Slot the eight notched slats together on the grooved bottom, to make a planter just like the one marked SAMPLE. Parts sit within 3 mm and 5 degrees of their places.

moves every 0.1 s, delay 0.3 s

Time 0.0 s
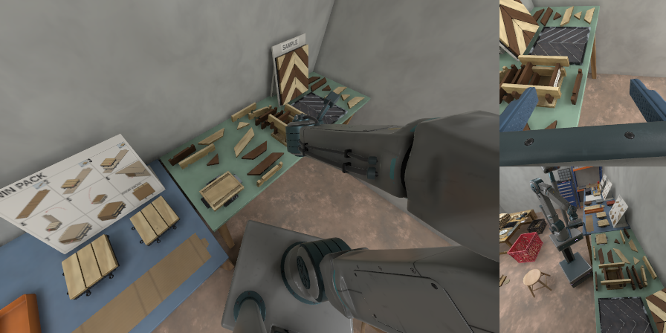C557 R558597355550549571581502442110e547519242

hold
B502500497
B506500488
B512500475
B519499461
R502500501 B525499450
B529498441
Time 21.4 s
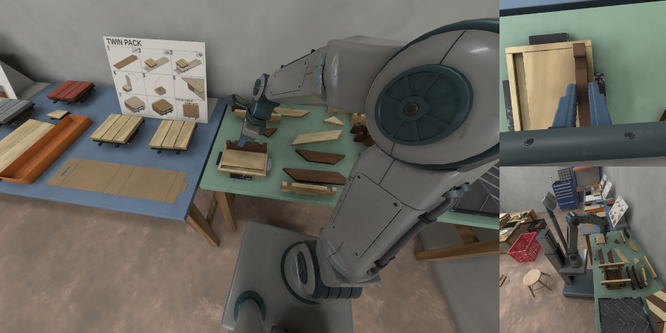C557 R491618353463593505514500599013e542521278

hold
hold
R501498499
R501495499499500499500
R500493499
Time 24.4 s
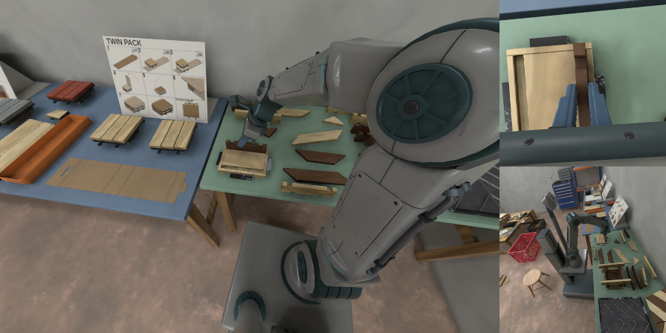C556 R490620353459591505513500599031e542521279

R500495500
R500490500
R501481502
R501474507
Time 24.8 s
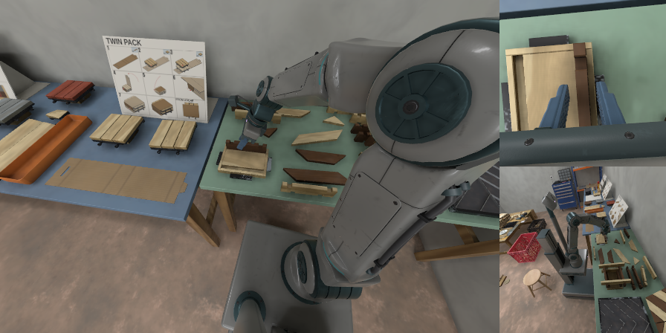C557 R490619353459591505513501599032e542521279

R501473515500499501500
R502478524
R503487535500499502500
R503493544500499503500
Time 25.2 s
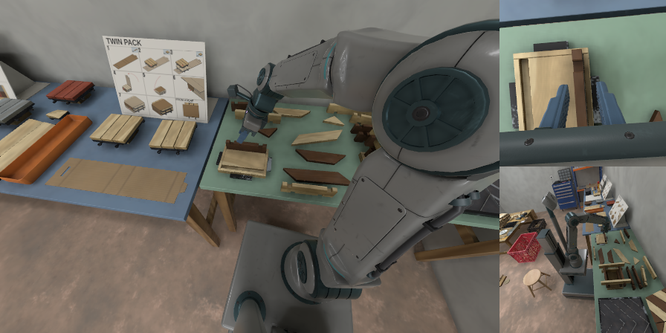C556 R490610356459591505512500599032e542521277

R504498551501498503500
R504499555501498503500
R504500556501498503500
R504500557501498503500
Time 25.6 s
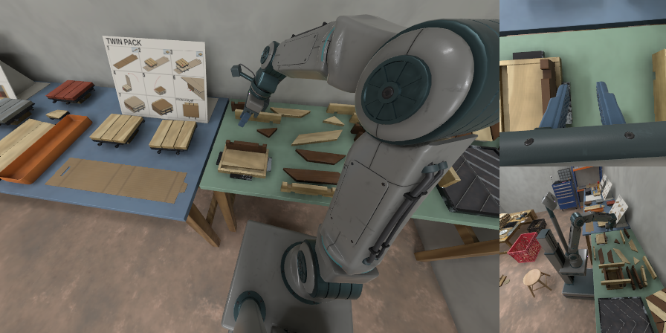C557 R492606376455589504510500600032e543526291

R504500556501498503500
R504500553501498503500
R503503547501498503500
R503507539
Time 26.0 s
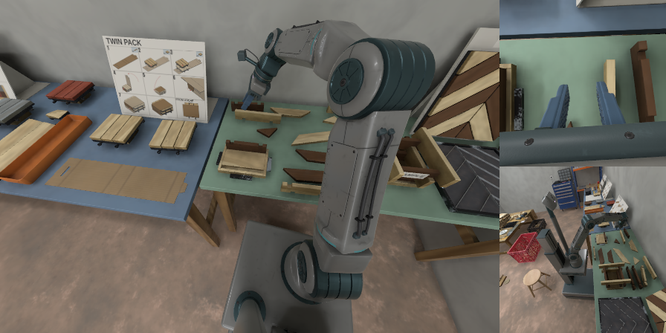C557 R493606400451587503507500600032e543537312

R502513528501499502500
R501516519
R501514510
R500510504
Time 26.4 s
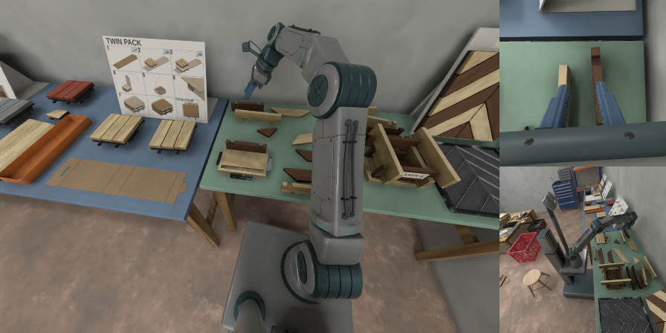C557 R494610415449586502504500600032e543551326

R500505500
hold
hold
hold
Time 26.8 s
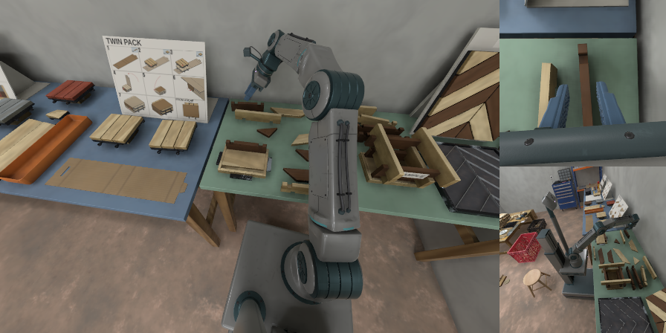C557 R494613417449586503504500600032e542554329

R500505501
R499511502
R498517502
R498520501
R499521500
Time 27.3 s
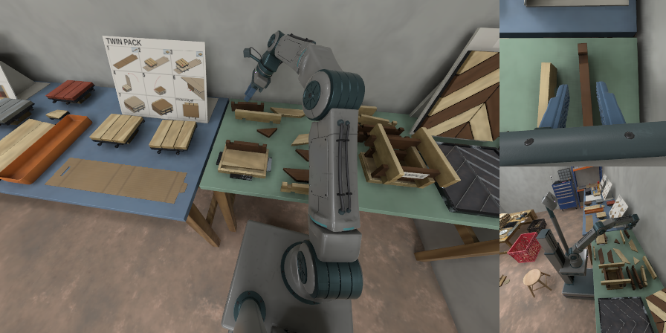C557 R494616417449586503504500600032e542555330

R500519500
R500513500
R500509500
hold
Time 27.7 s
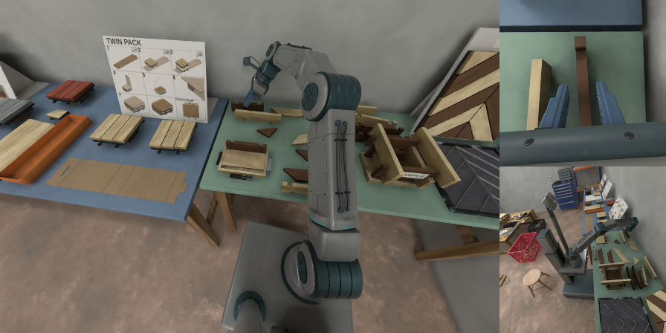C557 R493623417448586503504500600032e543557331

hold
hold
R501500500500500500468
hold
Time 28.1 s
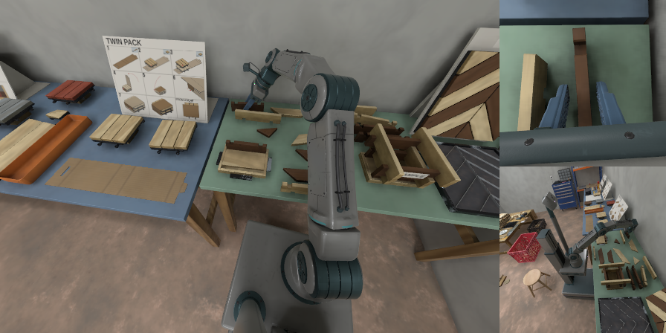C557 R493626417448586503504500600032e543557331

R500500500
hold
hold
hold
